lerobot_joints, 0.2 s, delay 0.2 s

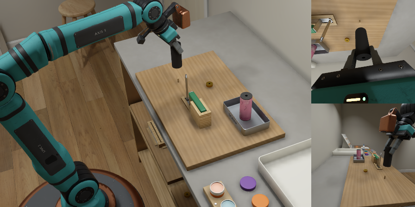R joints 1 -17 109 -1 61 3, 577 -14 188, 45 -2 -89, 6 100 0, 38. Camera -154 -1069 1033, 38 65 -65, 81 -57 -10
{"j1.pos": 1.1, "j2.pos": -17.5, "j3.pos": 109.3, "j4.pos": -1.0, "j5.pos": 61.1, "j6.pos": 2.7, "grip.pos": 35}

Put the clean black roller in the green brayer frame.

{"j1.pos": 9.6, "j2.pos": -18.7, "j3.pos": 104.3, "j4.pos": -1.6, "j5.pos": 67.6, "j6.pos": 3.2, "grip.pos": 26}
